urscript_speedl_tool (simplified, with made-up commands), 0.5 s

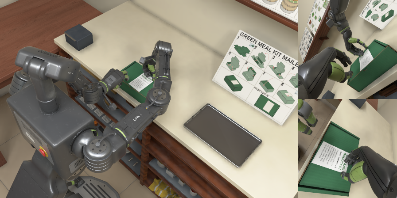R 61 1144 1125, 14 97 -19, -56 24 79, 30, tips 15 24 125, 21 69 125, 4 69 125, -12 70 122, -27 72 109. L -73 1104 1049, 24 74 63, -62 62 -48, 18, tips 15 -31 125, 24 -64 125, 6 -64 125, -10 -40 66, -21 -39 60. Base. Camera 2084, 3 76 65, 100 -5 0

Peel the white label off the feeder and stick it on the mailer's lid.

right: speedl(in_tool([0.045, -0.009, 0.007, 0.00, 0.00, 0.00]), a=5)
right: rq_move(176)
right: set_thumb([0.000, 0.000, 0.000])
right: set_index([0.000, 0.000, 0.000])
right: set_middle([0.000, 0.000, 0.000])
right: set_ring([0.000, 0.000, 0.000])
right: set_little([0.000, 0.000, 0.000])
left: speedl(in_tool([-0.001, 0.000, 0.001, 0.00, 0.00, 0.00]), a=5)
left: rq_move(206)
left: set_thumb([0.000, 0.000, 0.000])
left: set_index([0.000, 0.000, 0.000])
left: set_middle([0.000, 0.000, 0.000])
left: set_ring([0.000, 0.000, 0.000])
left: set_little([0.000, 0.000, 0.000])
set_base([0.000, 0.000, 0.000])
